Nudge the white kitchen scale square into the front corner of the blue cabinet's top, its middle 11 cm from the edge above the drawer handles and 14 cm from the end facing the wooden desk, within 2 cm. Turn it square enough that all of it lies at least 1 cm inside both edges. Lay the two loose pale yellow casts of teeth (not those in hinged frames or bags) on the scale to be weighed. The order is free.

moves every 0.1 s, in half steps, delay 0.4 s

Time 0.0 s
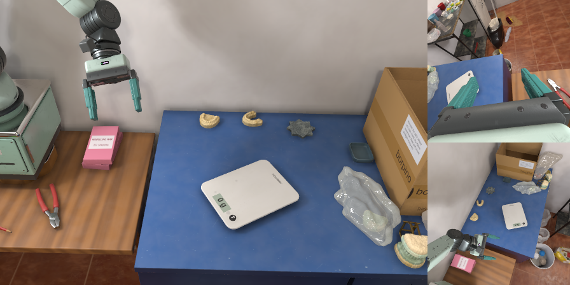C542 R448644431520565427402516487094e379547471

hold
R502502501
R512508503503496503500
R530520507508488506500
R552534510513480510500
R572544514515472511500e549518502
R589550517517464510500e559524506
R609558520519454511500e568530504
R621558518516448507500e574538500
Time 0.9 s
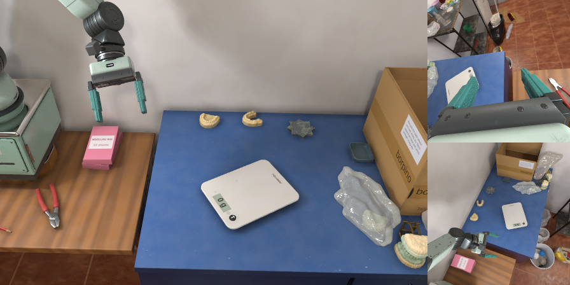C542 R452647432522568430403514483094e381548471

R632556519513442501500e579546500
R641552518508434497500e581552501
R640544516503432493500e579558500
R637536512497430488500
R630528512490430483500e572566501
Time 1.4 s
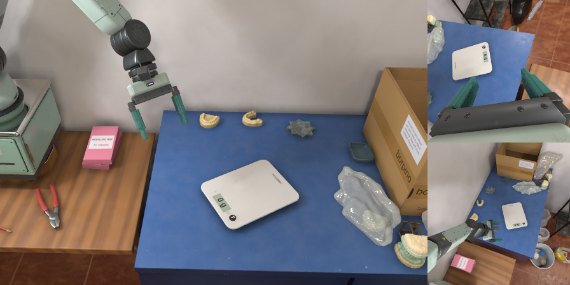C542 R479661436538579453414510449094e398555471

R617520512486432478500e565566507
R603512515482438477500e557564510
R586508514482444477500e548560506
R567506516484452478500e540552504
R551504514485462480500e530542502
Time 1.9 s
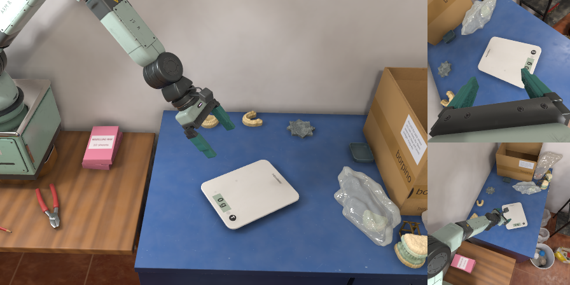C542 R513671439564575482459513410094e418570469

R535502511489474486500
R519500506492486492500
R508500501497494497500
R502498501
hold
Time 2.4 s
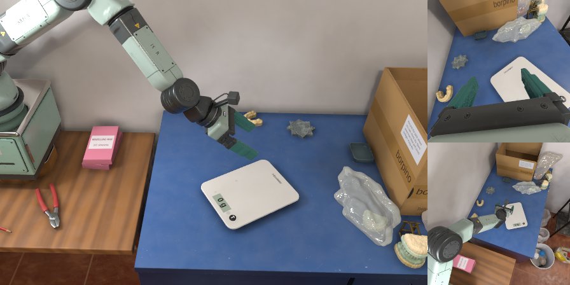C542 R532673443579561503502502400094e429584470

hold
R512512503500498504460
R525526507499496513460
R538542508498494519460e526546481
R549548508497492523460e537568496
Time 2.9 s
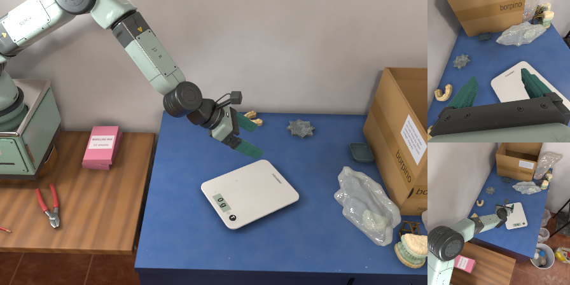C542 R533673443581559505507500400094e431586469

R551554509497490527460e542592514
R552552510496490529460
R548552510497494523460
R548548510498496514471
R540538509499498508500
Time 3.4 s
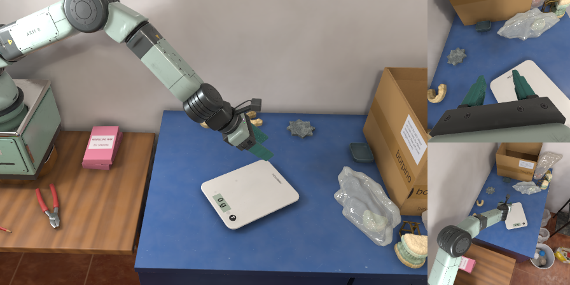C542 R542682445571570508512500401051e436595467

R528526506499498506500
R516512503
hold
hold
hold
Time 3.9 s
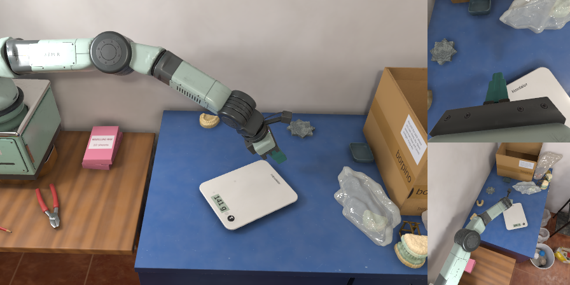C542 R553694447558581510517500401000e444624466

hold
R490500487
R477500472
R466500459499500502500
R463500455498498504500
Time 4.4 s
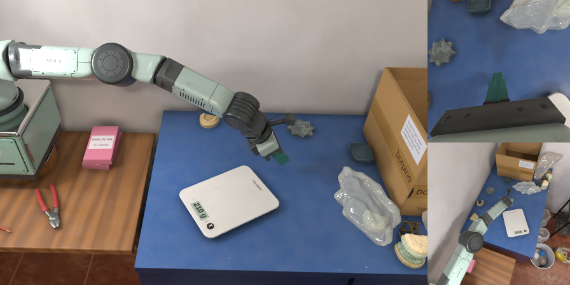C542 R555695447557581510517500402000e444630463

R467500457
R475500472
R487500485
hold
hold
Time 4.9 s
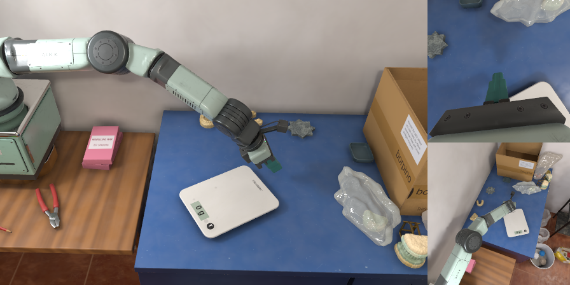C542 R548695439556582510518500402000e444622463

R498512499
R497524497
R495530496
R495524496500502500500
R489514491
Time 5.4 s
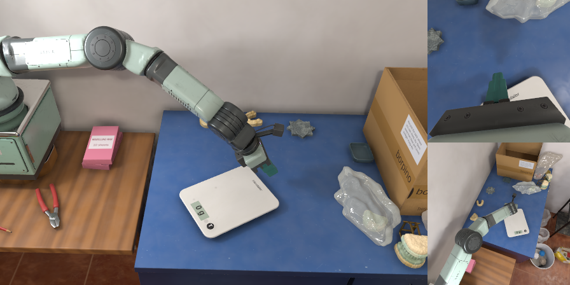C542 R545695436556582510518500402000e443619462

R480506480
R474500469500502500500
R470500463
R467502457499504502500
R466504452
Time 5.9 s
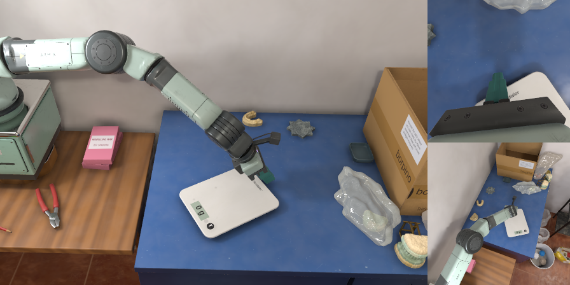C542 R543701434556582510517500402000e443621461

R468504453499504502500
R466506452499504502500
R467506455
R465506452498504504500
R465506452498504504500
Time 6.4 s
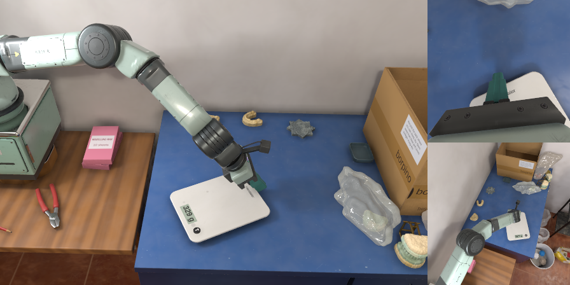C542 R537700425557582509516500401000e442614458

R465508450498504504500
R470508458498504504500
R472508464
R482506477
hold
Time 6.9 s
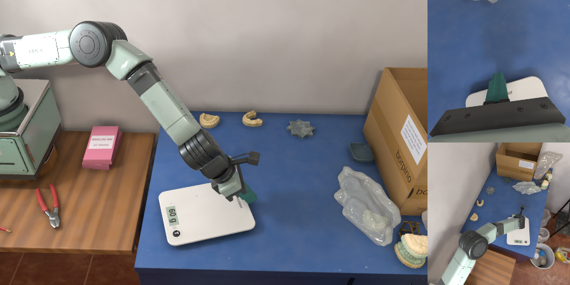C542 R530700415557582508513500401000e440610452

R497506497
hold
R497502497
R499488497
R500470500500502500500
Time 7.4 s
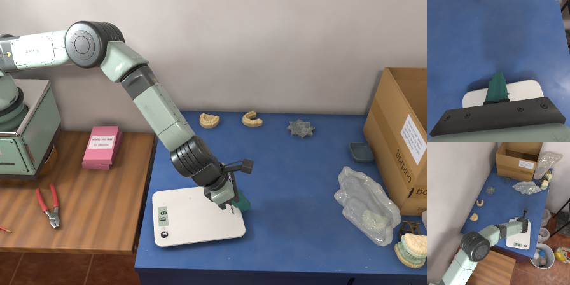C542 R526700410557582507512500401000e439609449

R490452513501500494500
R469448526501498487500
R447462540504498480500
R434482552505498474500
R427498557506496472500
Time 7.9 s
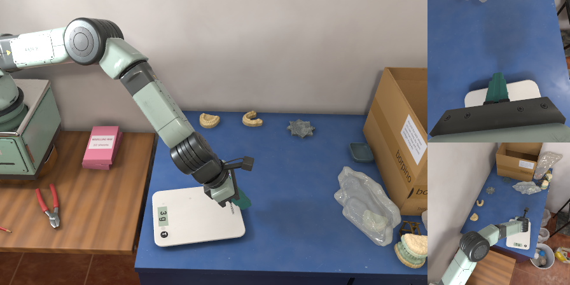C542 R526696410557582506511500401000e438607450

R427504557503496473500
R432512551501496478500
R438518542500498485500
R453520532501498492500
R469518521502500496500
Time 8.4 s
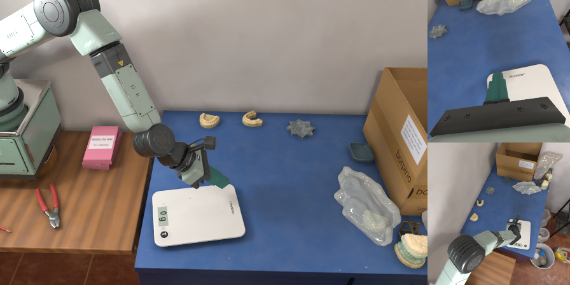C542 R511690422573568510513501401000e428588448

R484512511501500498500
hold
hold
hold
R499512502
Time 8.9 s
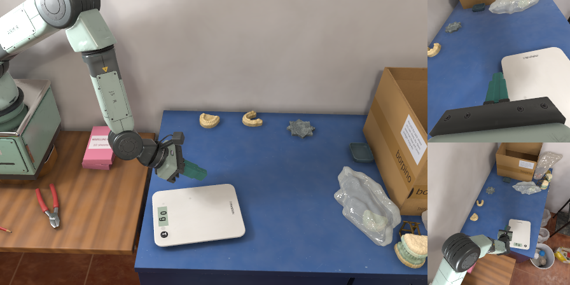C542 R498694431579560511514500401000e428585452

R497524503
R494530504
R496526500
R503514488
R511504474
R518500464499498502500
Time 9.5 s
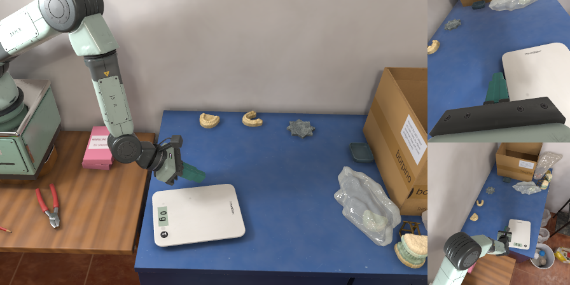C542 R498697431579560511514500401000e429588452

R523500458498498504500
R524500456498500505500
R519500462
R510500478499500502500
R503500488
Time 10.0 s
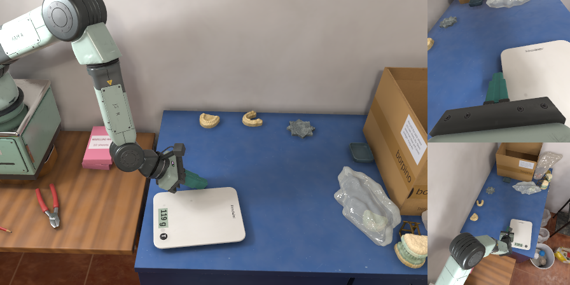C542 R500700427578561512516500401000e431591449

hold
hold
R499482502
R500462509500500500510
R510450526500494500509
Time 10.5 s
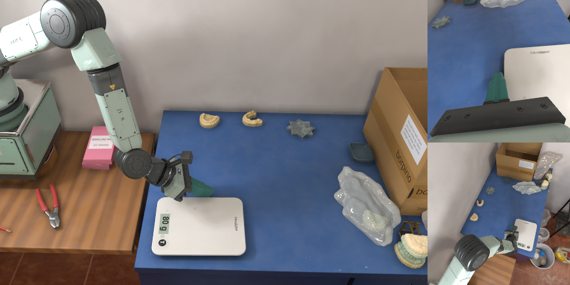C542 R503700421577562513516500401000e431593445

R519454546500486500525
R529468572500476500500
R537486590501468498531
R541496601501464498500
R539498600501464498540
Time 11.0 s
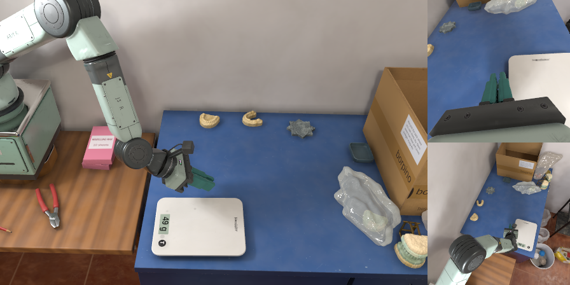C542 R504694423577563514517500402008e429588447

R538498602501464498528
R538498602503464497530
R538498598503464497500
R537500595501464498516
R535500594501466498500
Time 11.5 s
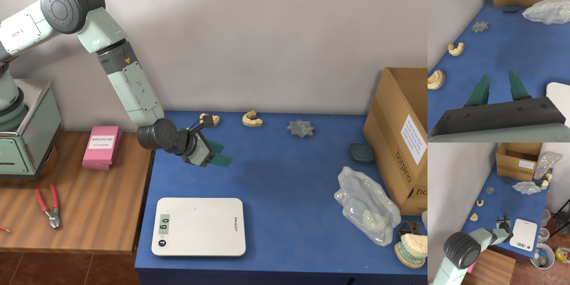C542 R514689448570562536546500411051e430588453

R532500586501470498500
R534504591501476498500
R538506593501482498500
R537508589501486498500
R533510578501488498500
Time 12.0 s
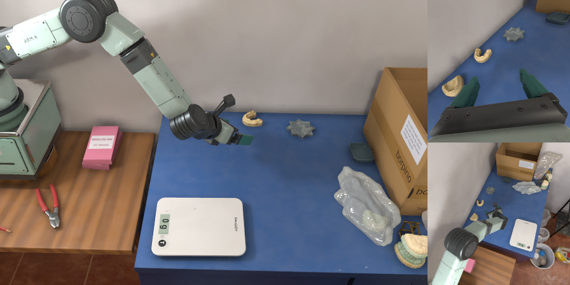C542 R524689473556560557571500430088e436596459

R524508559500490500500
R515506540500494500500
R509502519
hold
hold
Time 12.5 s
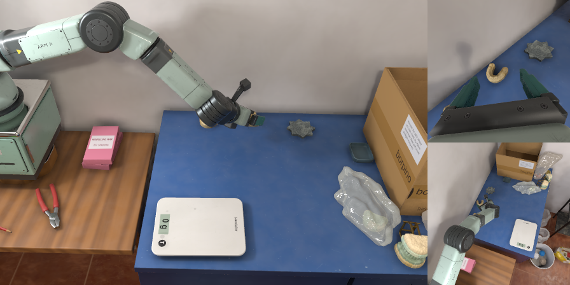C542 R533691495547559566581500442088e440607468

hold
R500500500
R501502503
R507518510
R512534516
R513538521
R511532520
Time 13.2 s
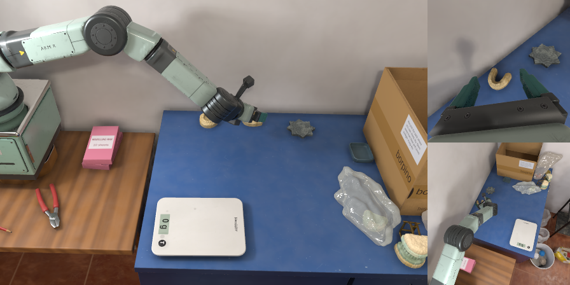C542 R535692499546559566582500443088e441611470

R512526518
R509522515
R507512510
hold
R501500498
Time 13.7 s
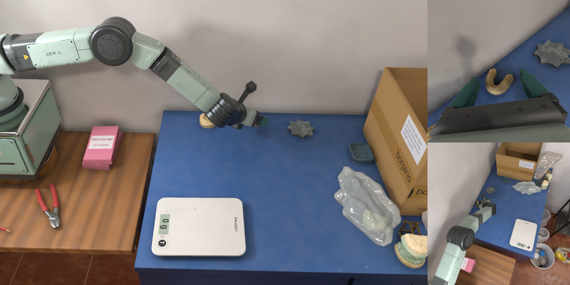C542 R537700503546559566582500443088e443618472

R499502497500500500460
R500500500500500500460
R500500500500500500460
R500500500500500500460
R500500500500500500490
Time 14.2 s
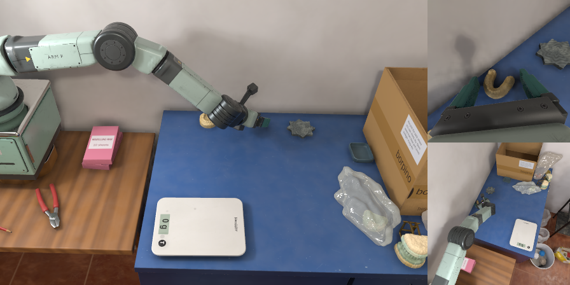C542 R539702505546559566582500443088e444622473

R500500500500500500490
R500498500500500500490
R499490497
R498480495
R495466491
R493456490
R493456490
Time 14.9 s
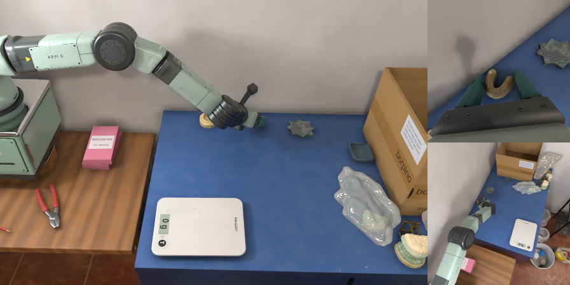C542 R539702505546559566582500443066e444622473

R494464493
R497478497
hold
hold
hold
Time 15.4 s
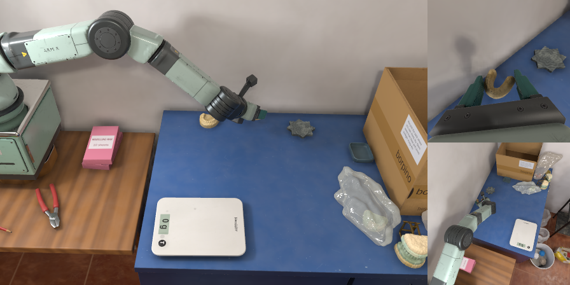C542 R537692502546559566582500443066e442614473

R495492476500502500500
R491482450500506500500
R486476422500510500500
R481476409500512500500
R480482393500520500500
R479488390500524500500
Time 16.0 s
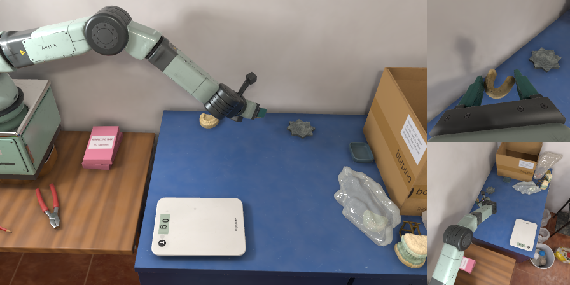C542 R536689499547559566582500442066e442611472

R480496391500526500500
R481500389500526500500
R479502388500526500500
R479502388500526500500
R478502386500526500500
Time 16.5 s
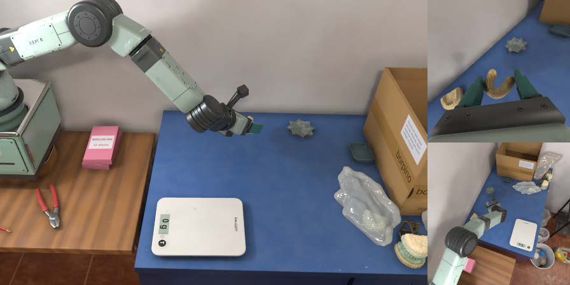C542 R531685473557559557571500430066e438601462

R478502386500526500500
R479502390500526500500
R478502386500526500500
R476500385500526500500
R478502387500526500500
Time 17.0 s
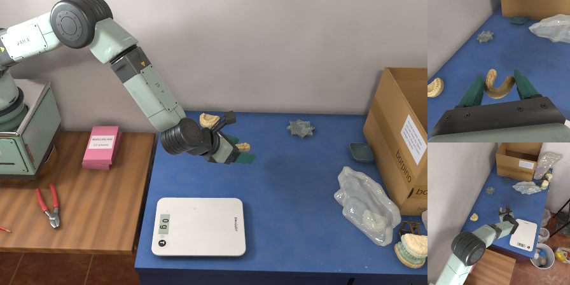C542 R525685444569559542553500415066e434596451

R478504386500528500500
R479510388500528500500
R479522394500522500500
R479534408500514500500
R483540429500508500500
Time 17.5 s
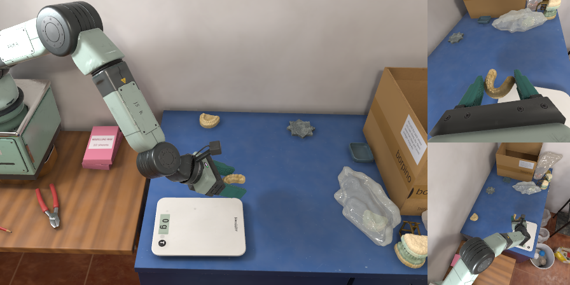C542 R520686417576559527533500406066e430595440

R490534454
R495530476500502500500
R500524491500502500521
R501514498
hold
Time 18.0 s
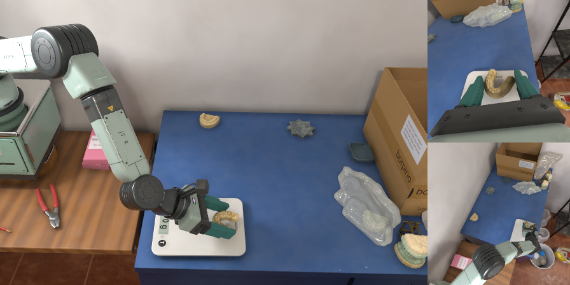C542 R514693392580559514517500402066e429602430

hold
hold
hold
hold
hold
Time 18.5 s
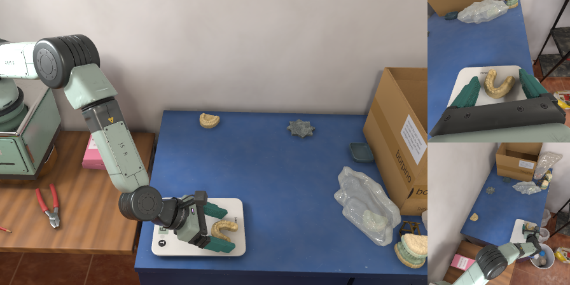C542 R514697389580559513516500401087e429606427

R492482499
R482460501
R476442516500496500500
R472440538500490500500
R478462569499480502500
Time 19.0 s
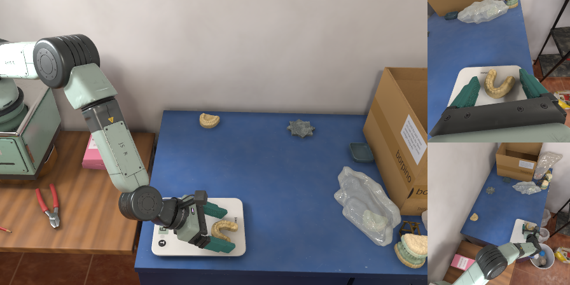C542 R514697390580559513516500401087e429606427

R485488598499474502500
R489504613499472502500
R490506612500472500500
R490506612500470500500
R488506611499470502500
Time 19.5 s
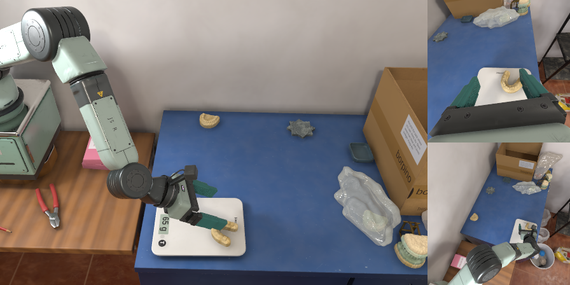C542 R508685400578559521526500403087e426594432

R488506611499472502500
R488506611501472503500
R489506615502470501500
R487506610500472500500
R487506608499472502500
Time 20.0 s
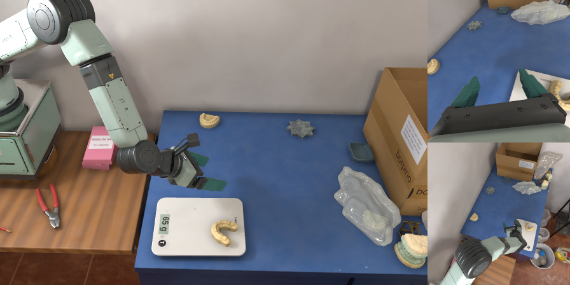C542 R505687429570560539549499413087e427589441

R488506613499470502500
R488506606499474502500
R487508608500478500500
R489508609500484500500
R490510607500488500500
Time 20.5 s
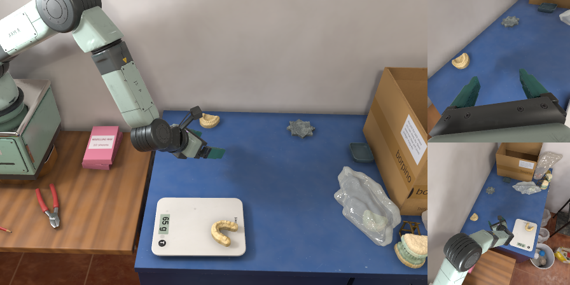C542 R503688458557561555570500428087e429587451

R490510598500488500500
R491508590500488500500
R493506565499492502500
R496504544
R497502523500498500500
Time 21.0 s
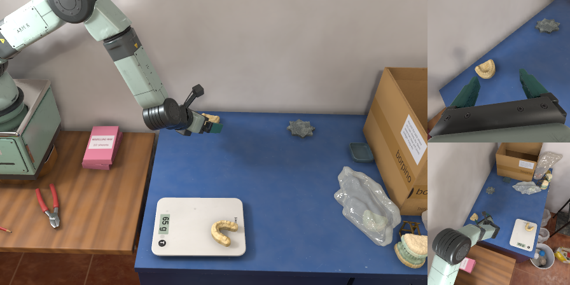C542 R500691486547561564580500441087e430586462

hold
R500500500
hold
R502504501
R507518510
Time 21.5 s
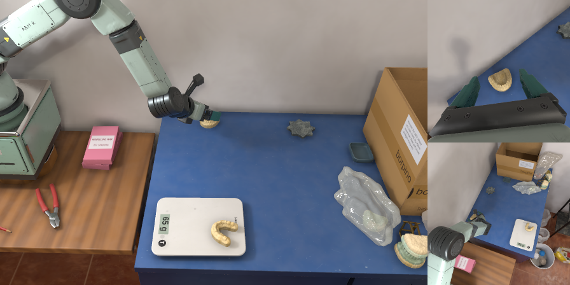C542 R499692499544561566584500445087e431587469

R512532518
R513538521
R512532518
R511528516
R509522515
R505512509
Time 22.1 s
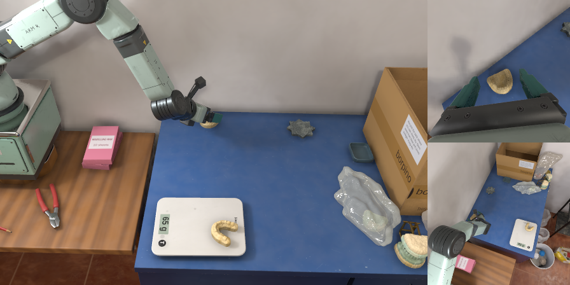C542 R500696501543561566584500445087e433590470

R503504503
hold
R500500500500500500460
R500500500500500500460
R500500500500500500460
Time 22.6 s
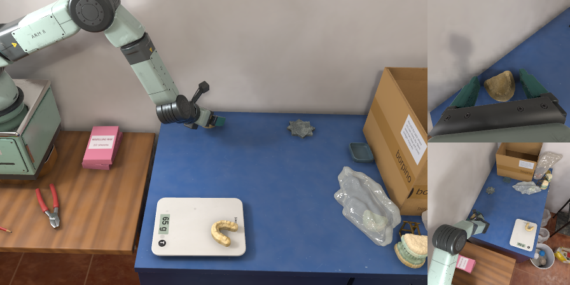C542 R503702505543561566584500445087e436596471

R500500500500500500460
R500500500500500500490
R500500500500500500490
R498498499500500500490
R499490497
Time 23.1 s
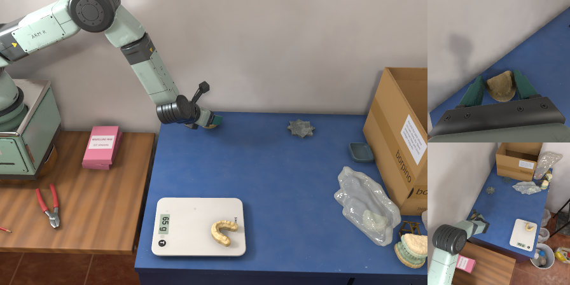C542 R503702505543561566584500445064e436596471

R498480495
R495466491
R493456490
R495456491
R495464491
R498478495
hold
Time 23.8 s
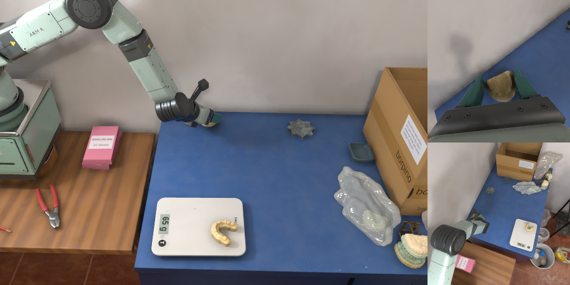C542 R502698504544561566584500445063e434593471

hold
hold
R499490478500504500500
R499482454500508500500
R497476427500510500500
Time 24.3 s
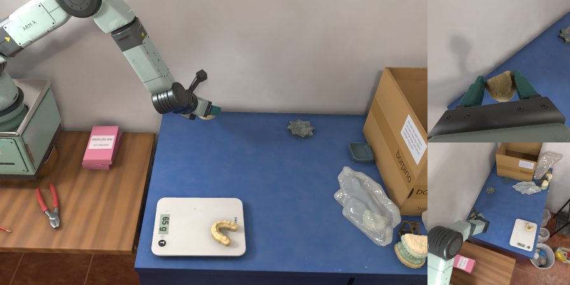C542 R501691502543561566584500445063e431587471

R495476412502514501500
R497482398500522500500
R497492394500528500500
R498498390500530500500
R497500387500530500500
R496502389500530500500
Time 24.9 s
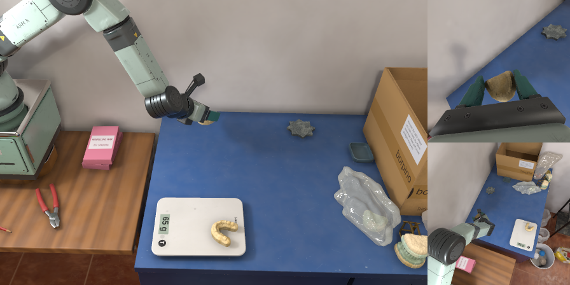C542 R500686488548561563579500439063e428583465

R497502387500532500500
R496502391500530500500
R496502389500530500500
R495502386500530500500
R496502391500530500500
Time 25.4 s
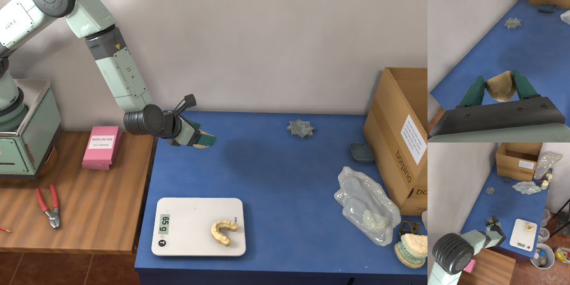C542 R499685460563561548561500420063e425580454

R496504391498532499500
R495510388498532499500
R494522404500524500500
R494536414500514500500
R496538439500508500500
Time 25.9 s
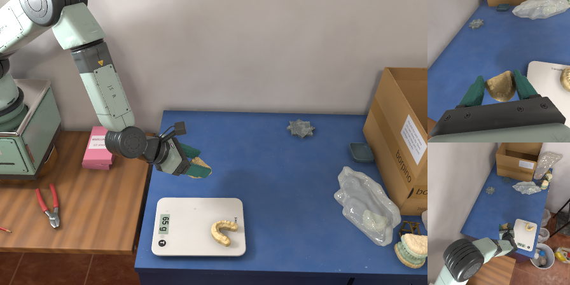C542 R498686431573561530537501407063e423581445

R498534460
R499528482
R499524493500502500521
R500514500
hold
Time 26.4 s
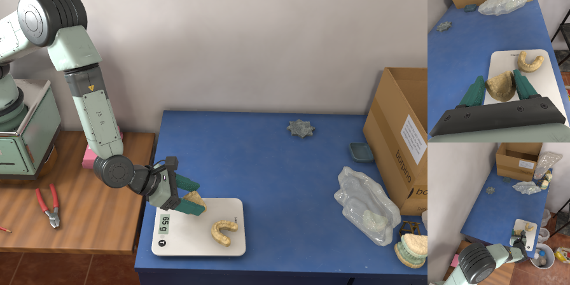C542 R496693407578561515519500402063e425589436

R500500500
hold
hold
R494486499
R487470499
